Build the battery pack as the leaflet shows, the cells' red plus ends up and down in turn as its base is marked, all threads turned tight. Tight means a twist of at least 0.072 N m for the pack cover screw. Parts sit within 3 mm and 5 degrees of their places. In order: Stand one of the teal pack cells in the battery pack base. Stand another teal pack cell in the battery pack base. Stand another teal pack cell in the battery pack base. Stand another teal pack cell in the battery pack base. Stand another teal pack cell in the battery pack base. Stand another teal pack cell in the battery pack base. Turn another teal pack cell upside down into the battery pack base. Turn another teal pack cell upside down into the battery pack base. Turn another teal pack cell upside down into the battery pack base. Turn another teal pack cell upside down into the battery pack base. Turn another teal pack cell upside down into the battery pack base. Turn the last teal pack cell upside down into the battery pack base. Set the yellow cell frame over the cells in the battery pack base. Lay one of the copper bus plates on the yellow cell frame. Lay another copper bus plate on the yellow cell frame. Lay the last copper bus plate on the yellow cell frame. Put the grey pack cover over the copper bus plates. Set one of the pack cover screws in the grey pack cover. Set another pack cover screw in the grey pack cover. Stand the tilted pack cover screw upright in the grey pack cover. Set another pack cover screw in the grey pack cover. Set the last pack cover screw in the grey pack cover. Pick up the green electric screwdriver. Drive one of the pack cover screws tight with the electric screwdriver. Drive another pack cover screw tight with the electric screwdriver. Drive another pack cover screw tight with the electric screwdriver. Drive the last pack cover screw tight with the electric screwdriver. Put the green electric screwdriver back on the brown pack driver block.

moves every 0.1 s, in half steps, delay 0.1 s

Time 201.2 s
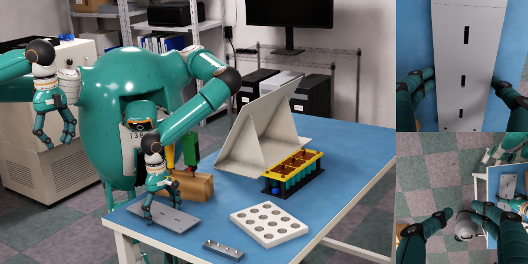C521 R399616563500600500567500574028t500477646i512522647m488522647e335583593 L458696597501600501432502427090t500554646i512446647m488447647e516603627

Li500504500m500505500
Li500504500m500505500
Li500504500m500500501
Li500505500m500499500
hold
Lt500494500i500501500m500502500
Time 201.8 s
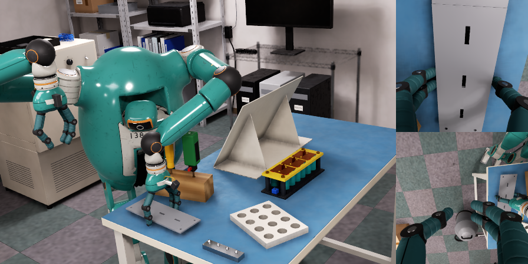C521 R399616563500600500567500574028t500477646i512522647m488522647e335583593 L458696597501600501432502427088t500557646i512452647m488451647e516603627

Lt500488500i500504500m500506500
Lt500484500i500508500m500510500
Li500511499
Lt500486500i500513499m500511499
hold
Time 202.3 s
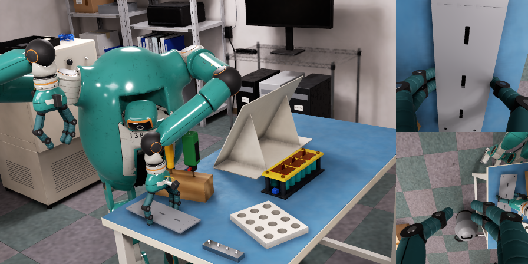C521 R399616563500600500567500574028t500477646i512522647m488522647e335583593 L458696597501600501432502427083t500553645i512453647m488453647e516603627

L500498500
L500490500t500485500m500510500
L500480500
L500470500
L500460500
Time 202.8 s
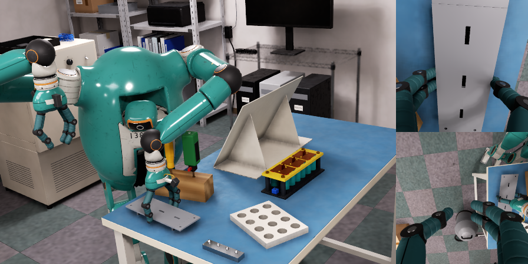C521 R399616563500600500567500574028t500477646i512522647m488522647e335583593 L458693597501600501432502427083t500553645i512454646m488453647e516602627

L500440500
L502424501
L509418498500498500500e513444512
L522422496500492500500
L552446492500480500500
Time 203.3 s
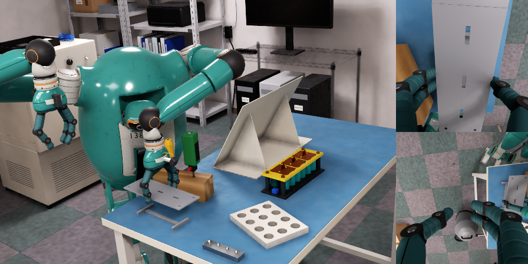C521 R399616563500600500567500574028t500477646i512522647m488522647e335583593 L459674597501600501433501426083t500553645i512454646m488453647e519591629

L584474491500470500500
L599490489502466501500
L601496488502464501500
L601500488501464498500
L601500490501464498500
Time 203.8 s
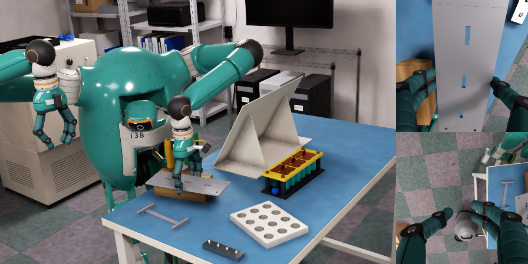C521 R399616563500600500567500574028t500477646i512522647m488522647e335583593 L486669594501600502461502408083t500553645i512454646m488453647e537586640

L601498496500464500500
L601498503498464499500e549492546
L602498509501464498500e545490546
L600498513501464498500e544496550
L600498513500464500500e541498552
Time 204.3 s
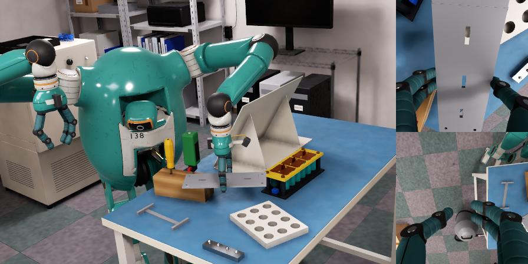C521 R399616563500600500567500574028t500477646i512522647m488522647e335583593 L511669594500600502491502400083t500553645i512454646m488453647e548585650

L602498513500464500500e536498548
L602500515500464500500e532500547
L600498515501464498500
L601496517501464498500
L598500522500466500500
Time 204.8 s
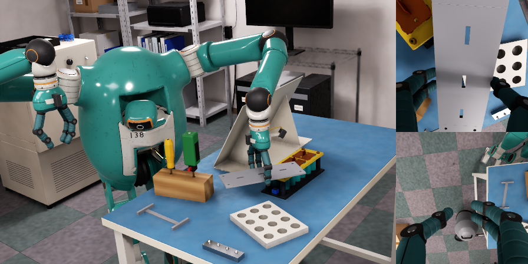C521 R399616563500600500567500574028t500477646i512522647m488522647e335583593 L541668598500600502528502404083t500553645i512454646m488453647e559585665

L598498529498464499500
L594498534498464499500
L593496538501464498500
L593498538501464498500
L591500537500464500500e513500533
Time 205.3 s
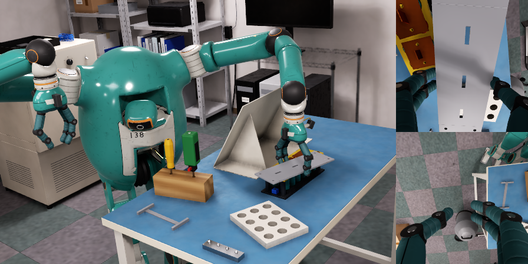C521 R399616563500600500567500574028t500477646i512522647m488522647e335583593 L567668607500600501559501419083t500553645i512454646m488453647e565586678

L585504535500468500500e511502528
L567510528500476500500e507508519
L544514519501482498500e504508509
L520512510
hold
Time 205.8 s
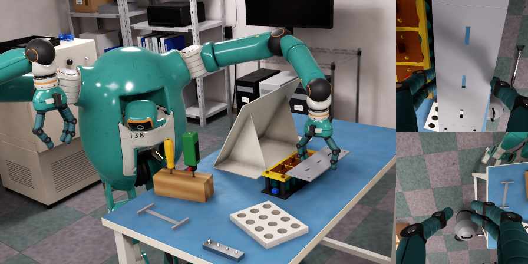C521 R399616563500600500567500574028t500477646i512522647m488522647e335583593 L583671614499600502574502433083t500553645i512454646m488453647e567588682

L501498498
hold
L499500504
L491500516
L480500534499500502500
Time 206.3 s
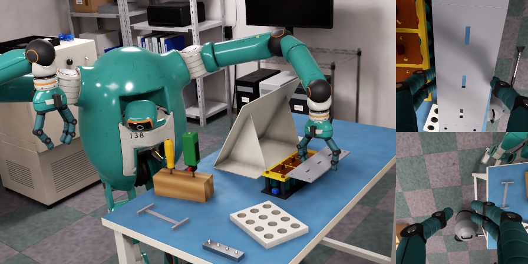C521 R399616563500600500567500574028t500477646i512522647m488522647e335583593 L582671615500600502574501433083t500553645i512454646m488453647e567587683

L467502557
L459502576
L454502585
L453504582
L461508568499500502500
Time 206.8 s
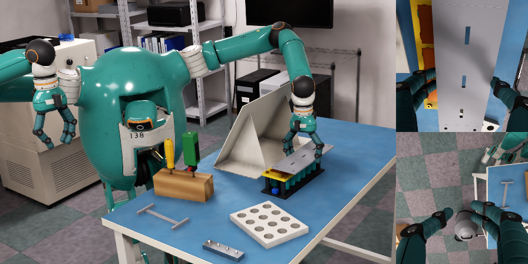C521 R399616563500600500567500574028t500477646i512522647m488522647e335583593 L573672633499600501574501433083t500553645i512454646m488453647e569584698

L473512548
L484514525
L495514509
L499512502
L500510500
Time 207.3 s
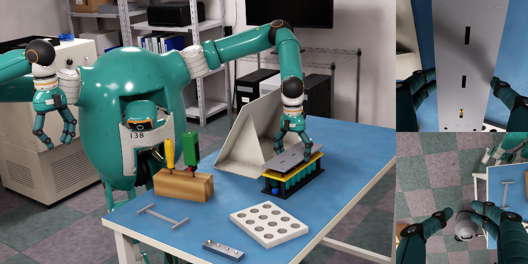C521 R399616563500600500567500574028t500477646i512522647m488522647e335583593 L567675642499600501574502433083t500553645i512454646m488453647e569584709

L501510498
L501512498
hold
hold
hold
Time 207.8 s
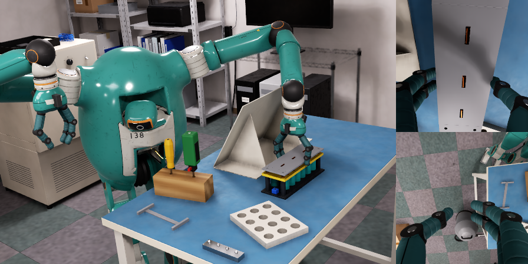C521 R399616563500600500567500574028t500477646i512522647m488522647e335583593 L567678641498600501574502433083t500553645i512454646m488453647e569585707

Rt500497501i500503501m500503501
Rt500485504i500515504m500515504
Rt500470505i500531504m500533504
Rt500458500i500543499m500539500
Rt500465497m500536496
Ri500522495
Rt500488496m500511497
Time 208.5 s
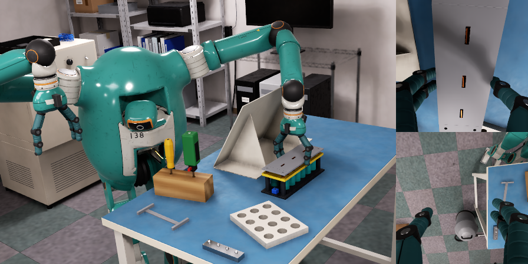C521 R399616563500600500567500574118t500431648i512566649m488567649e335583593 L567677641498600501574502433083t500553645i512454646m488453647e569585707

hold
Rt500497498
Rt500500499 L500502500
Rt500501500i500501500 L499506502
L499510502e499494496
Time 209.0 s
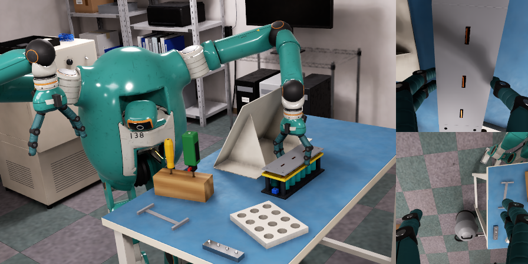C521 R399616563500600500567500574126t500425645i512573646m488574647e335583593 L567678641498600501574502433083t500553645i512454646m488453647e569585707

L500510500
L501506498t500493500i500506500m500505500
L500502500t500501500i500500501m500500501
Lt500502500i500499500m500499500
Lt500502500i500498500m500497500
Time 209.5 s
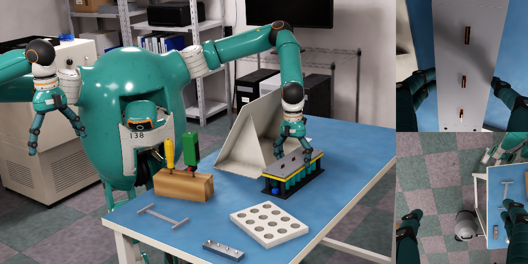C521 R399616563500600500567500574126t500425645i512574646m488574647e335583593 L567680641498600501574502433086t500555645i512452647m488452647e569585706

Lt500503500i500496500m500496500
Lt500506500i500491500m500492500
Lt500504500i500491500m500492500
hold
Lt500499500
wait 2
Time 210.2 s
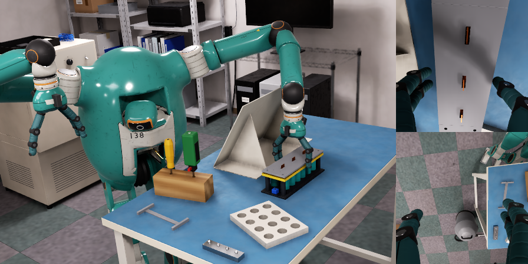C521 R399616563500600500567500574126t500425645i512574646m488574647e335583593 L567680641498600501574502433100t500559645i512442647m488442647e569585706

hold
L500488500
L500466500
L500436500
L498410499500498500500
L498396499
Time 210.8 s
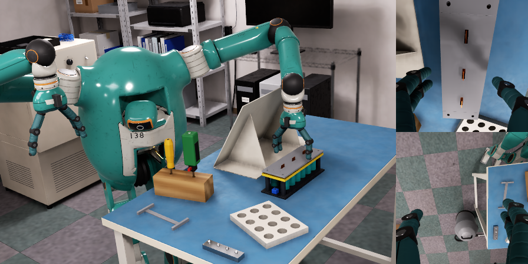C521 R399616563500600500567500574126t500425645i512574646m488574647e335583593 L567667641499600500574501433100t500559645i512442647m488442647e568581711

L500392500
L500392500
L500388500
L500390500
L500392500
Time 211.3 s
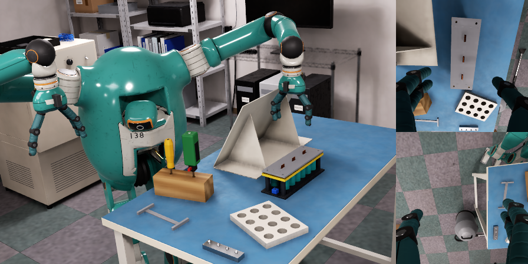C521 R399616563500600500567500574126t500425645i512574646m488574647e335583593 L567636642499600500575501433100t500559645i512442647m488442647e566577716

L498406499e493478496
L498428499
L500454500
L500484500
hold
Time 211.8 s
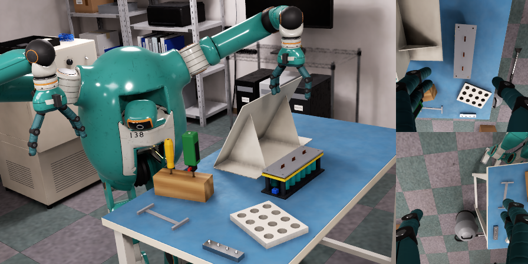C521 R399617563500600500567500574126t500425645i512574646m488574647e335583593 L567620642499600501575501434100t500559645i512442647m488442647e565573715

hold
hold
B500501503
B500505510
B501511520
B501517531
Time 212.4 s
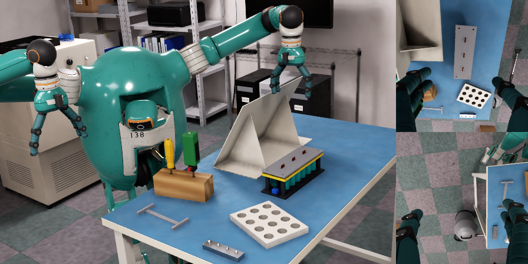C521 R401616563500600500566500575126t500425645i512574646m488574647e337583592 L568619643499600501575501434100t500559645i512442647m488442647e565573717

B502522540
B502527548
B502530555
B501532560
B501535564
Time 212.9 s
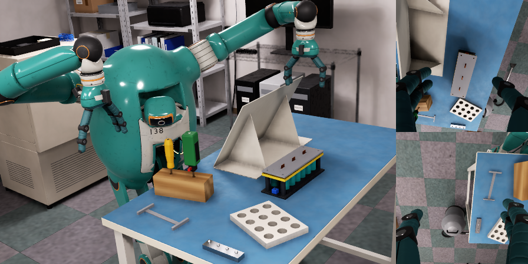C521 R433616564500600500553500585126t500425645i512574646m488574647e365583583 L586620670499600501585501447100t500559645i512442647m488442647e571573742

B501536565
B502535565
B502534563
B501532559
B501529553
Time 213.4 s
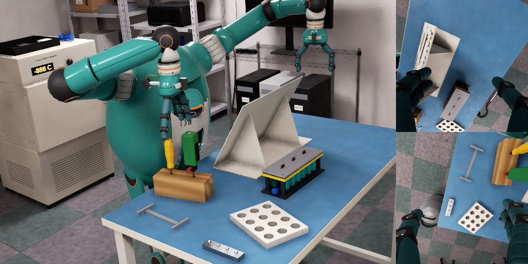C521 R481616577500600500531500595126t500425645i512574646m488574647e411583578 L603620717499600500595501470100t500559645i512442647m488442647e570573783

B501525546
B501520538
B501515528
B501510518
B501504508
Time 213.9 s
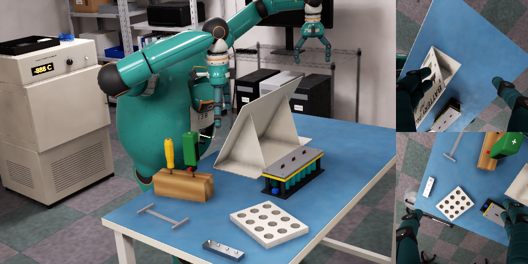C521 R511616593500600500514500599126t500425645i512574646m488574647e443583582 L607620751499600500599501486100t500559645i512442647m488442647e564573811

hold
L499498498500500500500
hold
hold
hold
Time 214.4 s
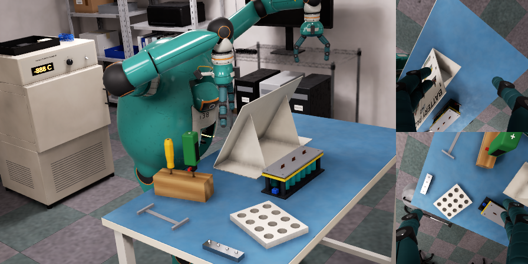C521 R512616593500600500513500599126t500425645i512574646m488574647e443583581 L607620752499600500599501487100t500559645i512442647m488442647e564573811

hold
hold
R494518486t500504500i500496500m500497500
R489538472502502499500t500512500i500488500m500489500
R483558458t500512500i500488500m500489500
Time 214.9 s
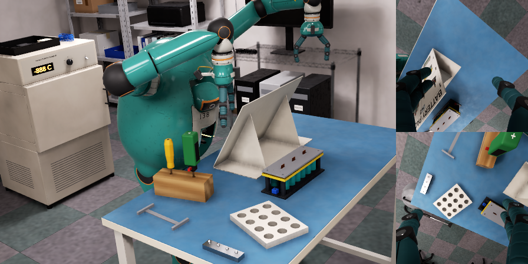C521 R512618592500600500513500599126t500426646i512573647m488573647e442583582 L607620752499600500599501487100t500559645i512442647m488442647e564573812

R477574443502502499500t500510500i500489500m500490500
R474584438504504499500t500507500i500489500m500490500
R473584436505504497500t500505500i500488500m500490500
R475584436503504497500t500505500i500488500m500490500
R475584436502504499500t500506500i500488497m500490500
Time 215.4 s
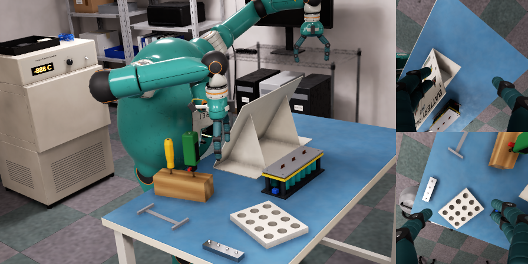C521 R506638578501600504516495599095t500442646i512553647m488555647e432587582 L607620752499600500599501487100t500559645i512442647m488442647e564573812

R474584438502502499500t500507500i500488492m500490497
R472586438502502499500t500508500i500487486m500489493
R474584438502504499500t500509498i500489487m500488486
R476584441503504497500t500509495i500490492m500489487
R479584450503502497500t500509491i500490497m500490491
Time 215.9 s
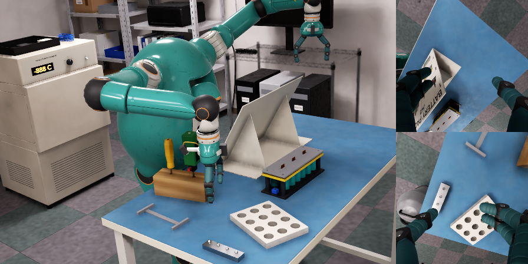C521 R499663559503600508520491598061t500454645i512531632m488535637e429595581 L607620752499600500599501487100t500559645i512442647m488442647e564573812

R484586462502502499500t500510488i500489499m500490496
R490584476t500511489i500488500m500491499
R493580488t500509493i500495500m500487500e516528494
R497568495t500507497i500495500m500495500
R501552498t500506499m500494500
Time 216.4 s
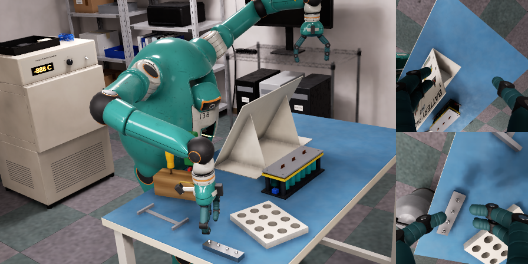C521 R496684551504599510521489597033t500469631i512518631m488521631e432602580 L607620752499600500599501487100t500559645i512442647m488442647e564573812

R500530500t500505500
Rt500507500
Rt500506500
Rt500506500
Rt500505500
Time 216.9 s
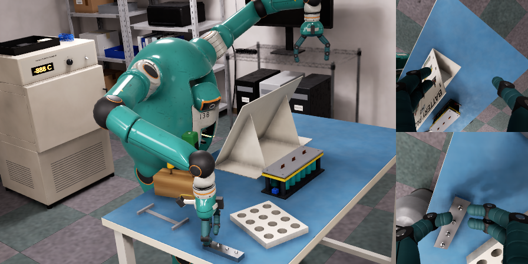C521 R496691551504599510521489597020t500479630i512515631m488516631e433605580 L607620752499600500599501487100t500559645i512442647m488442647e564573812

Rt500502499i500498499m500498499
R500500500t500502500i500499500m500499500
R500508500t500501500
R502516499i500501500
R502520499
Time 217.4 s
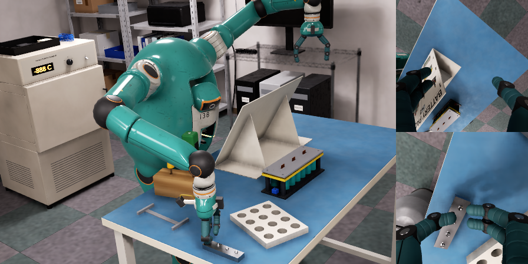C521 R496692551504599510521489597014t500483630i512514631m488515631e434606580 L607620753499600500599501487100t500559645i512442647m488442647e564573812

R500518500
R498516501
R500512500
R500506500
hold
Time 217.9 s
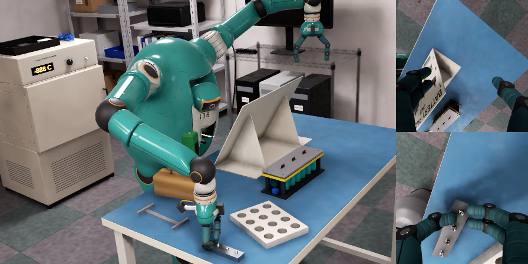C521 R496696551504599510521490597013t500484629i512515630m488515631e434608580 L607620753499600500599501487100t500559645i512442647m488442647e564573812

Rt500503501i500496500m500495500
Rt500504501i500495500
Ri500495500m500495500
Rt500503501i500495500m500494500
Rt500503501i500495500m500495500
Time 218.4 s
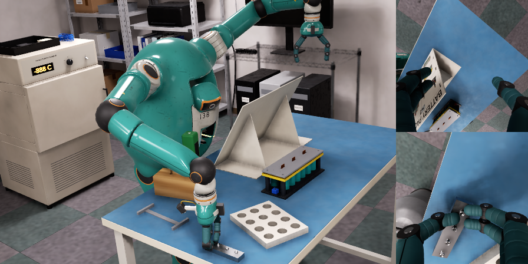C521 R496696551504599510521490597003t500489629i512510631m488509631e434608580 L607620753498600500599501487100t500559645i512442647m488442647e564573812

Rt500498501i500499500m500499500
Rt500498500i500500499m500501499
hold
Rt500500501i500498499m500499499
R500496500
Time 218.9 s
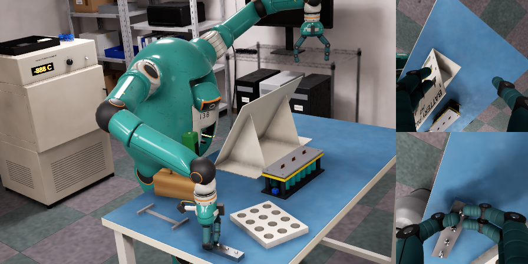C521 R496696551504599510521490597003t500489628i512510630m488507630e434608580 L607620753499600500599501487100t500559645i512442647m488442647e564573812

R500486500
R500474500i500499500
R500462500i500499500
R500438500
R505414504
